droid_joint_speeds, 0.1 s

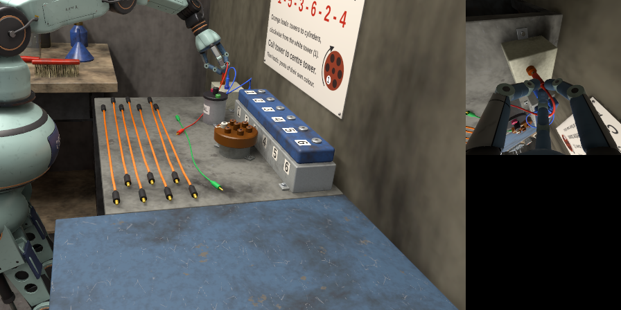R joints -39 72 31 -41 70 85, 671 358 127, 48 -36 -80, 68 -42 60, 8, tips 0 -15 146, 10 5 147, -9 5 147. Torso joints 322. Base. Camera 192 -1217 552, 30 86 -42, 95 -29 8

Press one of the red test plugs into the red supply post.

[0.00, 0.01, -0.01, 0.00, 0.00, 0.00, 1.00, 0.000, 0.038, -0.023, -0.045, -0.031, -0.034, 0.047, -0.020, -0.028, 0.000, 0.000, 0.000, 0.00]
